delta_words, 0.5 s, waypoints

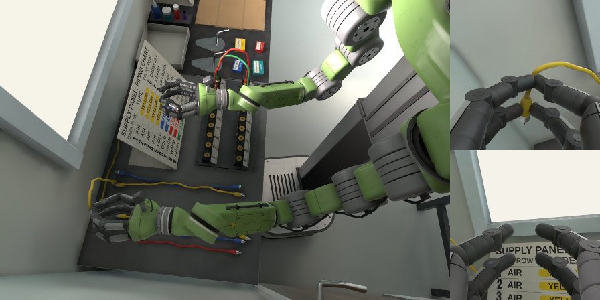R -154 675 441, -99 -9 -7, -8 10 99, 22, tips 19 -19 147, 18 19 147, -18 19 147, -18 -19 147. L -276 644 101, -99 11 7, 11 46 88, 0, tips 19 13 144, 18 3 143, -18 -9 144, -18 12 146. Base. Camera 1776, 3 92 39, 100 -3 0

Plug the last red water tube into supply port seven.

R left 2 near 1 close 1t500500500i500500500m500500500r500499500 L left 42 up 21 near 45 tipaway 3 cw 2 tipleft 5t500471482i500537466m500543467r500453463 B500500500
